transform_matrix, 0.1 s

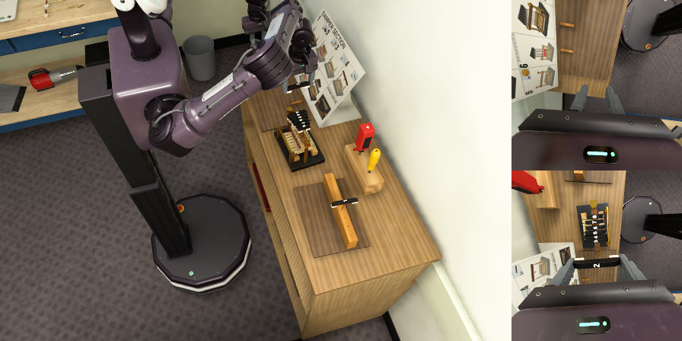R 496 8 320, 0 -1 -100, -100 -6 0, 81. L 447 336 260, 0 0 -100, -100 -6 0, 33. Base. Camera 149 -869 1229, 11 54 -83, 96 -26 -4
right matrix: 0.064 -0.998 -0.002 0.496 -0.998 -0.064 -0.013 0.008 0.013 0.003 -1.000 0.320; gripper: 0.081
left matrix: 0.063 -0.998 -0.001 0.447 -0.998 -0.063 0.000 0.336 0.000 0.001 -1.000 0.260; gripper: 0.033
base: 0.000 0.000 0.000

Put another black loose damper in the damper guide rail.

right matrix: 0.060 -0.998 0.000 0.496 -0.998 -0.060 -0.008 0.016 0.008 0.001 -1.000 0.283; gripper: 0.076
left matrix: 0.062 -0.998 -0.001 0.447 -0.998 -0.062 0.000 0.335 0.000 0.001 -1.000 0.260
